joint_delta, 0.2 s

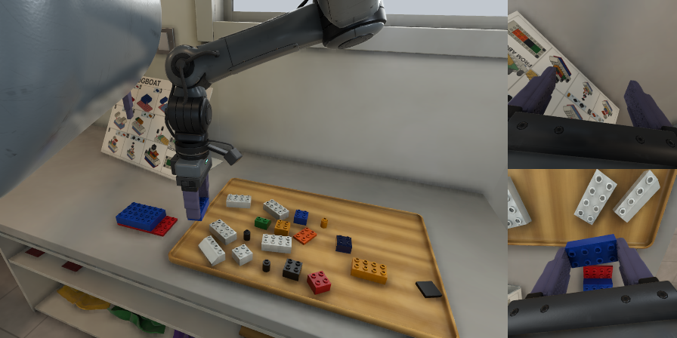R joints 76 32 -107 110 -71 -19 89, 367 -136 82, 0 0 -100, -98 22 0, 62. L joints 43 -10 -3 66 -16 -110 24, 632 113 209, 0 0 -100, 0 100 0, 94. Torso joints 683. Base. Camera -158 -197 451, 87 -10 -47, -11 -99 2

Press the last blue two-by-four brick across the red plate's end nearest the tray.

R498422510443490513583487 L499500500500500500500500 B500500500
